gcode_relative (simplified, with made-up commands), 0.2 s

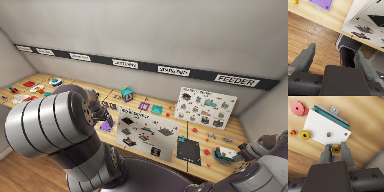R 354 -478 902, 0 0 -100, 63 -78 0, 24. L 236 348 1072, 1 1 -100, 21 -98 -1, 94. Base. Camera 20 24 1586, 69 22 -69, 30 -95 0

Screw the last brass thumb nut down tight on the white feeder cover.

T1 G91 G1 X0.0 Y0.0 Z0.0 A-0.1 B0.0 C25.0 S24.4
